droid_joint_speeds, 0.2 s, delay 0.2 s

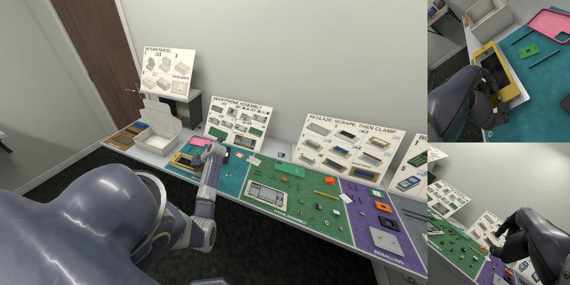R joints -4 7 62 99 87 -97 -77, 430 -283 174, 64 51 -57, 45 35 82, 9, tips 15 30 125, 16 63 125, 6 44 74, -10 40 66, -21 39 60. L joints -2 26 28 85 -45 -90 74, 459 447 37, 14 2 -99, 25 -97 2, 13, tips 18 -26 107, 18 -65 108, 7 -45 63, -10 -43 56, -22 -42 51. Torso joints 644. Base. Head 40 40. Camera 98 55 663, 58 49 -65, 64 -77 0

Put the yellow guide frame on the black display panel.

[0.00, 0.00, 0.00, 0.00, 0.00, 0.00, 0.00, 0.91, 0.000, 0.000, 0.000, 0.000, 0.000, 0.000, 0.000, 0.000, 0.000, 0.000, 0.000, 0.000, 0.000, 0.000, 0.000, 0.00, 0.00, 0.00, 0.00, 0.00, 0.00, 0.00, 1.00, 0.000, 0.000, 0.000, 0.000, 0.000, 0.000, 0.000, 0.000, 0.000, 0.000, 0.000, 0.000, 0.000, 0.000, 0.000, 0.000, 0.000, 0.000, 0.00, 0.00, 0.00]
